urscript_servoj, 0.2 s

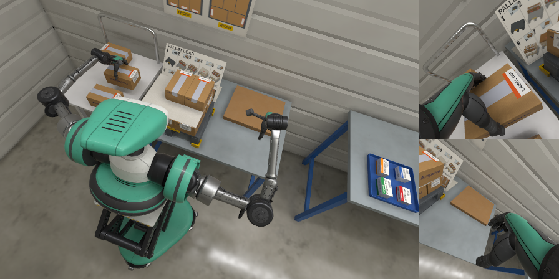R joints 132 98 -78 113 -90 94 -161, 415 -447 367, -1 0 -100, 100 -7 -1, 80, tips 15 -1 125, 21 94 126, 4 94 125, -12 95 122, -27 96 107. L joints 91 70 -74 79 77 -57 14, 638 457 157, 1 0 -100, -100 -6 -1, 96, tips 15 15 121, 21 -112 120, 4 -111 123, -12 -111 120, -28 -104 102. Torso joints 163. Base. Camera -207 -322 1160, 51 9 -85, 34 -94 11
servoj([2.3080, 1.7052, -1.3616, 1.9730, -1.5670, 1.6469, -2.8152]) # right
rq_move(43) # right
set_thumb([0.015, -0.001, 0.125]) # right
set_index([0.021, 0.094, 0.126]) # right
set_middle([0.004, 0.094, 0.125]) # right
set_ring([-0.012, 0.095, 0.122]) # right
set_little([-0.027, 0.096, 0.107]) # right
servoj([1.5914, 1.2185, -1.2929, 1.3806, 1.3378, -0.9914, 0.2446]) # left
rq_move(0) # left
set_thumb([0.015, 0.015, 0.121]) # left
set_index([0.021, -0.112, 0.120]) # left
set_middle([0.004, -0.111, 0.123]) # left
set_ring([-0.012, -0.111, 0.120]) # left
set_little([-0.028, -0.104, 0.102]) # left
set_torso([0.163])
set_base([0.000, 0.000, 0.0000])

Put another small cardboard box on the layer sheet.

servoj([2.3081, 1.7078, -1.3616, 1.9735, -1.5662, 1.6460, -2.8168]) # right
set_index([0.021, 0.095, 0.126]) # right
servoj([1.6829, 1.1976, -1.3343, 1.4843, 1.1945, -1.1194, 0.5576]) # left
set_thumb([0.012, -0.004, 0.124]) # left
set_index([0.021, -0.098, 0.124]) # left
set_middle([0.004, -0.100, 0.125]) # left
set_ring([-0.012, -0.106, 0.121]) # left
set_little([-0.028, -0.105, 0.102]) # left
set_base([0.000, 0.000, 0.0001])
